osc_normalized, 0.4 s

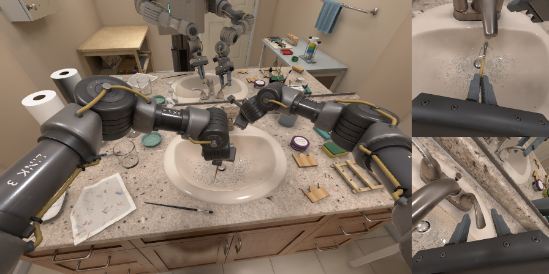R 759 -212 951, 67 0 -74, 63 -52 57, 45. L 573 -99 921, 53 -17 -83, -31 -95 0, 6. Base. Head -5 44. Camera 132 -7 1463, 71 -6 -70, -8 -100 0

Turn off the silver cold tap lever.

[0.000, 0.000, 0.003, 0.000, 0.000, 0.000, 1.00, -0.004, -0.001, -0.001, 0.000, 0.000, 0.000, 1.00, 0.000, 0.000, 0.000, 0.000, 0.000]
